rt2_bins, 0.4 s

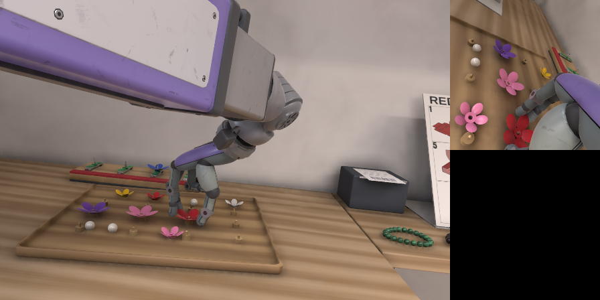R 617 -59 26, 2 6 -100, 37 93 6, 38, tips 15 18 122, 24 71 123, 6 73 123, -9 31 77, -18 32 69. Base. Camera 77 -215 225, 97 18 -16, 20 -98 9

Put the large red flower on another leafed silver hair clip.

0 128 128 131 128 128 128 157 128 128 128 128 128 128 128 128 128 128 128 127 128 128 128 128 128 128
